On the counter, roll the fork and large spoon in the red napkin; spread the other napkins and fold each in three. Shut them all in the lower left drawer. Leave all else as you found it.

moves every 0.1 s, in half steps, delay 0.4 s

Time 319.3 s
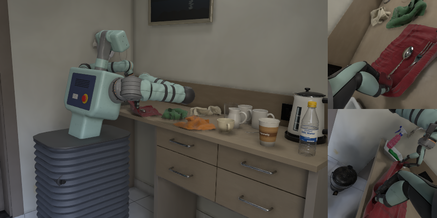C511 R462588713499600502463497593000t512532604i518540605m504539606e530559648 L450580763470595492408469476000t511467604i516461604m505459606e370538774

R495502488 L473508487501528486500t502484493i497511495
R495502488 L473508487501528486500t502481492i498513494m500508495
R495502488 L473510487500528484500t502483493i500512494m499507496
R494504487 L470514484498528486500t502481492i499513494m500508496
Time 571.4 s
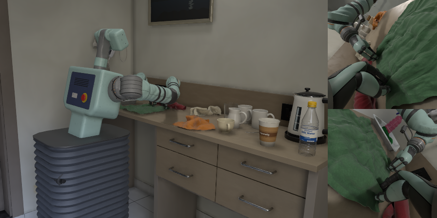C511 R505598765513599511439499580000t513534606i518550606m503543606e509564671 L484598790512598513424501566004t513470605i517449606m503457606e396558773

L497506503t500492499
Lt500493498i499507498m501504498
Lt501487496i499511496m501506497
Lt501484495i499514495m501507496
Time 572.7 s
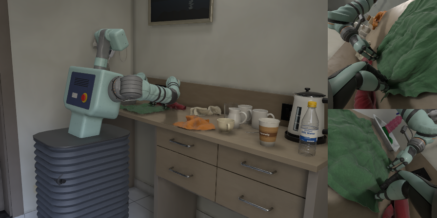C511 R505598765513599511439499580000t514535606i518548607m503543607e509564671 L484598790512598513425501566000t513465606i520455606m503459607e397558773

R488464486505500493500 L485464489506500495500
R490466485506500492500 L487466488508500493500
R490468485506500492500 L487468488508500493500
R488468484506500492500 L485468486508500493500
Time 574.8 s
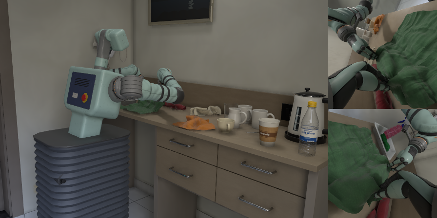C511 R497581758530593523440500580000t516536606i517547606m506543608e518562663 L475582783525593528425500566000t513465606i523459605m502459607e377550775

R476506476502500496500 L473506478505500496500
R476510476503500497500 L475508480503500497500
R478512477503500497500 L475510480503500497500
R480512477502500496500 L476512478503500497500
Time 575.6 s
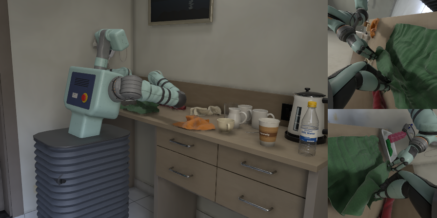C511 R487584750536589528439499580000t516536606i517547606m506543608e520566659 L465584774530589534425500566000t513465606i523459605m502459607e364549773

R490516488 L488516492
R495508491 L492510494
R498504494
R500500494
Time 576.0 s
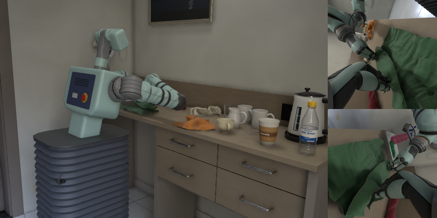C511 R483589746537588529439500580000t516536606i517547606m506543608e520569658 L461589771531588536425500566000t513465606i523459605m502459607e360549772

hold
hold
R498496494 L496494498
R495492491498500501500 L493492495498500501500
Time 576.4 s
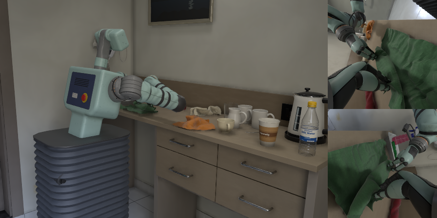C511 R482591745537588529439500579000t516536606i517547606m506543608e520571657 L460591770531588536425500566000t513465606i523459605m502459607e358549771

R491488489495500504500 L489488491495500504500
R487484485494500508500 L484484487492498507500
R484482482492500509500 L481482487491498508500
R483480483492500509500 L483480486492500509500
R483482483492500509500 L483482486492500509500
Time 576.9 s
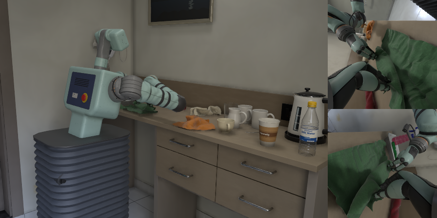C511 R481590745536589528439500579000t516536606i517547606m506543608e520571657 L460591770530589535425500566000t513465606i523459605m502459607e358549771

R483484480492500509500 L481484484491500508500
R480488480494500508500 L478486484491500508500
R480490480494502508500 L477490483491500508500
R479492479492500509500 L477494483492500509500
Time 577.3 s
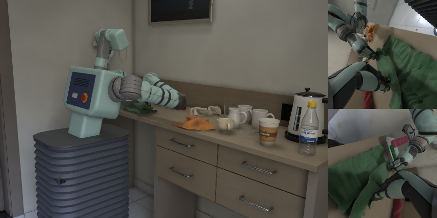C511 R477587742530593523439500579000t516536606i517547606m506543608e521567658 L456587767525593529424500565000t513465606i522459605m502459607e356545771

R479494479492500509500 L479496481492500509500
R480496480492500509500 L477496480491500508500
R480498480492500509500 L476496481491500508500
R479500479492500509500 L477500483491500508500
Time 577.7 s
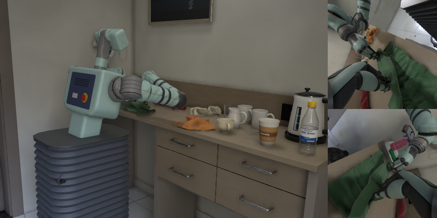C511 R473585738524595518440500580000t516536606i517547606m506543608e521566659 L451586763519596522424500565000t513465606i522460605m502459607e354542770

R480502480494500511500 L478504484491500508500
R481506482494500511500 L478506484492500509500
R483506483492500509500 L480506486492500509500
R485504486492500507500 L485504489492500507500
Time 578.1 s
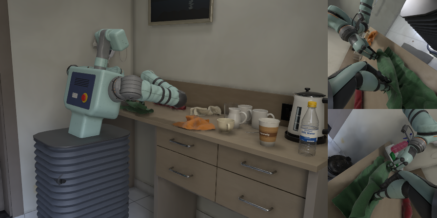C511 R468586734517598513439500580000t516536606i517547606m506543608e521565659 L446586760514598516424500565000t512465606i522460605m502459607e351540769

R491502489495500504500 L491500492495500504500
hold
L497498497
hold
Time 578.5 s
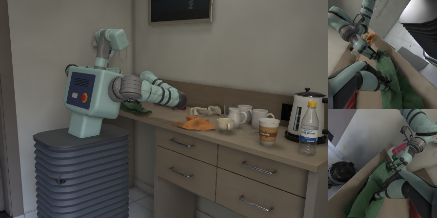C511 R464587731509599508440500580000t516536606i517547606m506543608e521567658 L442587756508599509424500565000t512465606i522460605m502459607e350539768

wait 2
R500500497 L497500500
R500504497498498501500 L498504501500502503500
R502508496498496504500 L500508500498504504500e514508507
R504512499497496505500 L500512500495504504500e514510507
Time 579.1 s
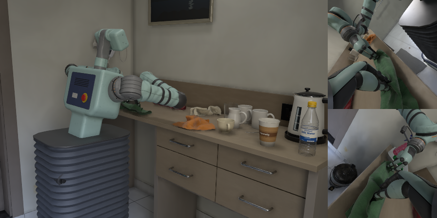C511 R463588730508599506440500580000t516536606i517547606m506543608e521567658 L441588756507599508424500566000t512465606i522460605m502459607e350539768

R506514500495498504500 L501512502495502504500e514516507
R506512500495498504500 L502510506495502504500e517516507
R508508503497498505500 L504508507497502505500
R511508506497498505500 L507508508497502505500
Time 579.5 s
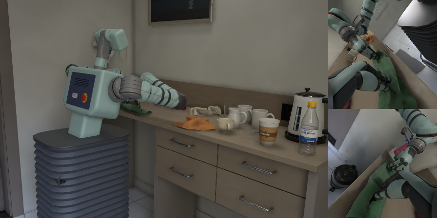C511 R463589731506600505438499579000t516536606i517547606m506543608e521568658 L441590756506600506426500567000t512465606i522460605m502459607e351540768

R512508508495500504500 L511506509495500504500
R515504508497500503500 L512504511497500503500
R514502507498500501500 L510504512500500503500
R512502508498500501500 L509502511500500503500
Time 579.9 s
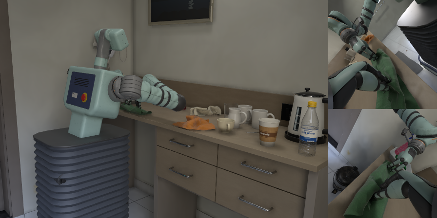C511 R465593732501600502437499577000t516536606i517547606m506543608e520571657 L443593758502600502427500568000t512465606i522460605m502459607e354543770

R512502508 L509500511
R514502507 L509500511
R511500504 L508500509
R507498502 L505500506
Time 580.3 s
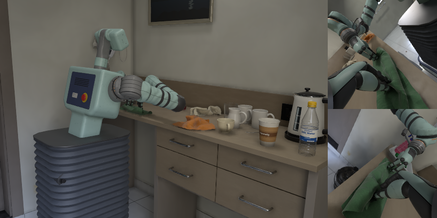C511 R467594734500600500437500577000t516536606i517547606m506543608e519571658 L445594760500600500427500568000t512465606i522460605m502459607e357545771

hold
hold
R502498496
hold
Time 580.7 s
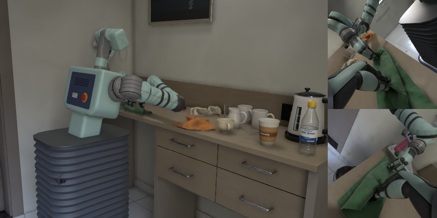C511 R469595737499600500437500577000t516536606i517548606m506544608e519571658 L447595762500600500427500568000t512465606i522460605m502459607e360547772

hold
R502500496 L498500501
R503504497 L498502501
R502508499e493514501 L500506500
R503508497 L500506500
R503508497 L500506500
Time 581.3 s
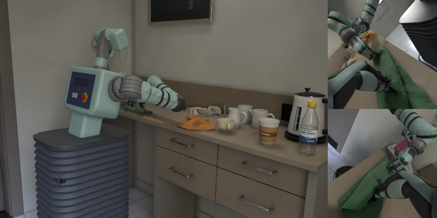C511 R470595737499600500437500577000t516536606i517548606m506544608e519571658 L448595763500600500427500568000t512465606i522460605m502459607e360548772

R503506497 L498506501
hold
hold
hold
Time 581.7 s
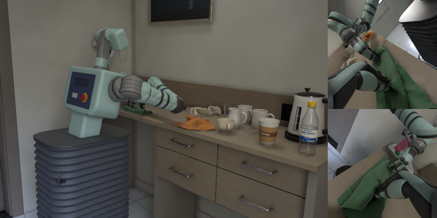C511 R470597737499600500437499577000t516536606i517548606m506543608e518574658 L448597763500600500427500568000t512465606i522460605m502459607e361549772

R503502495t499520492 L497500503t502480493i494509496
R505502493t498510496i500493497m498496496 L495500504t501489496i495502499m501500498
R506500492t497491500i501507500m498510499 L494500505t501508499i497489501m500488500
R508500491t496478499i501517499m499522499 L492502507t502522500i500479501m500477499
R508500491t497478499i501518499m499521498 L494500505t502522499i499478499m501479499
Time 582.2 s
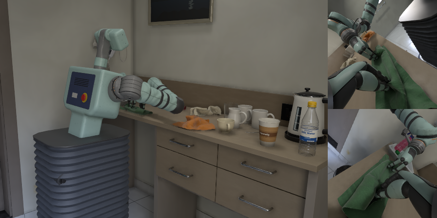C511 R470598737499600500437499577000t516536606i517548606m506543608e518574658 L448598763500600500427500568000t512465606i522460605m502459607e360549772

R503498492t498481499i500514499m499517498 L494498502t500519499i499479497m502481498
R503496492t500490499i500506499m499511497 L496498501t500508499i499488498m502486498
R503496492t500496500i500501500m499504500 L496496501i500497499m501490498
R505498493m500499500 L496496501i500502501m500498500
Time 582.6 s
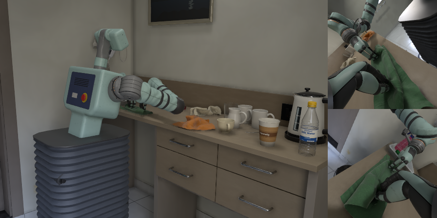C511 R471598736500600500437500577018t514526606i518557606m504556607e519574656 L447598764500600500427500568016t513475606i519446607m503446606e360549772

R505498493m500497501 L496496501m499504501
hold
L499498498t500495500m499499501
Lt500490499i500504500m500499501
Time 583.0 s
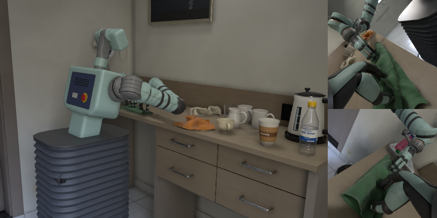C511 R472598735500600500437500577042t513513605i518566605m503569604e519574655 L446598765500600500427500568044t513487605i518432604m504429604e359548772

Lt501487498i500506499m501500500
L500496497t500492499m500502500
hold
Lt500501500i500501500m500502500
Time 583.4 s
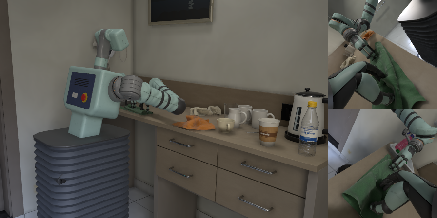C511 R473598735500600500437500577040t513513605i518566605m503566605e520574655 L445598766500600500427500568040t513485605i518434605m503431605e359548772

R500496497 L500496497t500502501i500500501m500501500
R500490497 L500490497t500503501i500499501
R500482497 L500480497
R500474497 L500474497t500501500m500501500
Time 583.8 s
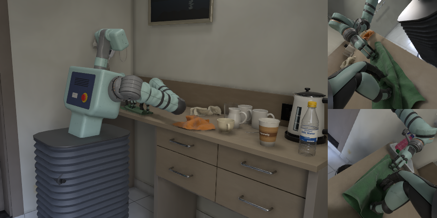C511 R473598735500600500437500577040t513513605i518566605m503566605e520574655 L445598766500600500427500568027t513476603i518440604m503433605e359548772

R497468497 L499470498
R497468497 L497468497t500509500i500495500
R500468497 L500468497
R500468497 L500468497i500496500
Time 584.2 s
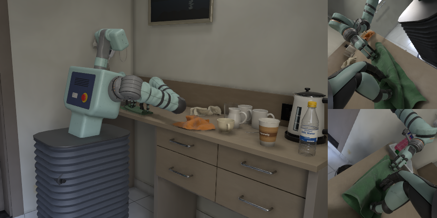C511 R473595735500600500437500577040t513513605i518566605m503566605e520572655 L446595766500600500427500568030t513479604i518439605m504433605e359547772

R500468497 L500468497
R500472497 L500472497
R500478497 L499478498
R500488497 L500486497
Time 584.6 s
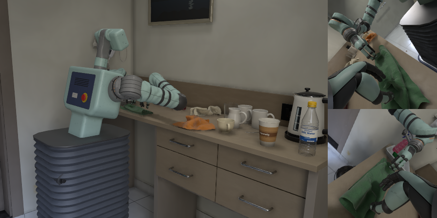C511 R473589735500600500437500577040t513513605i518566605m503566605e521569656 L445589766500600500427500568038t513485604i518435605m504434605e359545772

hold
hold
hold
R503494492500502500500 L499500496
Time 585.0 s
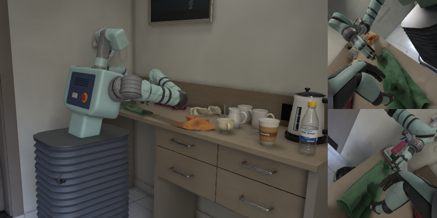C511 R473585735500600500437500577040t513513605i518566605m503566605e522565657 L445584766500600500427500568040t513487604i518434605m504434605e359542772

R508492485 L502506493
R517488474500504500500 L506512492500502500500
R527482464500506500500 L508516491
R536478453500508500500 L509516489500502500500
R542476448500510500500e528494450 L509516489
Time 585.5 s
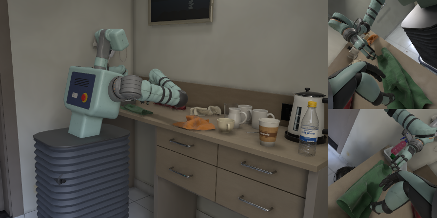C511 R473584734500600500437500578040t513513605i518566605m503566605e523564656 L446585766500600500427500568040t513487604i518434605m504434605e359543772

R545474445500510500500e527494445 L508518491502502499500
R544474444500510500500 L505520490502504499500
R544474444500510500500 L505520493
R544474444498510501500 L503518495
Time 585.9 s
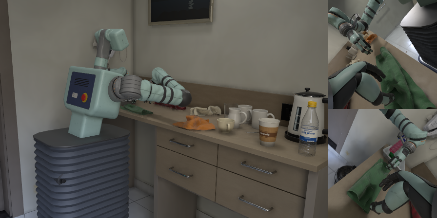C511 R479581727500600500441500580040t513513605i518566605m503566605e527563650 L447589764500600500428500569040t513487604i518434605m504434605e360545772

R544474444497512500500 L502520496
R544474444499512498500 L500520497
R544476444500510500500 L500514497
R542478448498508501500e507490441 L500508497
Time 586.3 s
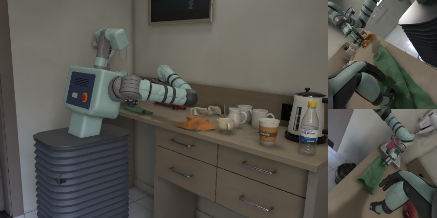C511 R489576715500600501447499585040t513513605i518566605m503566605e534560636 L449593763500600500429500571040t513487604i518434605m504434605e362548772

R525486468
R506494489499502498500 L499500498
hold
hold
